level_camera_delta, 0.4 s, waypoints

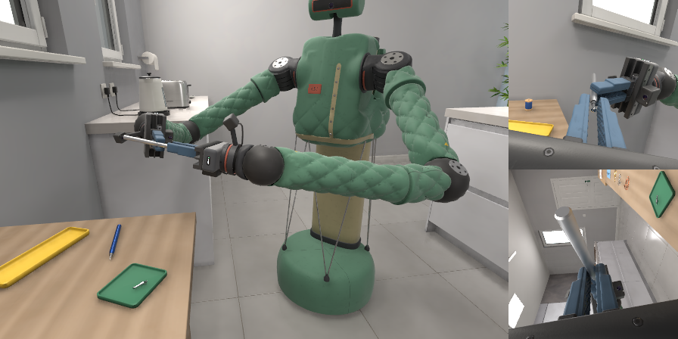R -223 153 662, 42 3 -91, -16 99 -5, 9. L -182 157 642, -96 -13 26, 25 10 96, 12. Camera 348, 0 31 95, 100 1 0

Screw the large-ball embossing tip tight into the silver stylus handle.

R500500500500500500491 L500499500598514473500
